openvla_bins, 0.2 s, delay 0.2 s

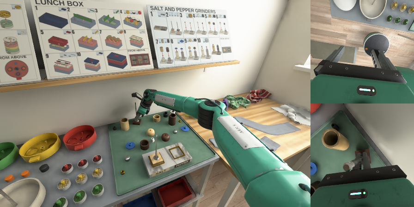R -127 100 872, -49 72 49, 12 -50 86, 6. L -459 186 140, 0 87 50, 93 -19 32, 110. Base. Head -22 30. Camera 567, 0 -86 -50

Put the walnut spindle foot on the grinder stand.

129 113 119 128 128 128 0 128 128 128 128 128 128 255 128 128 128 128 128
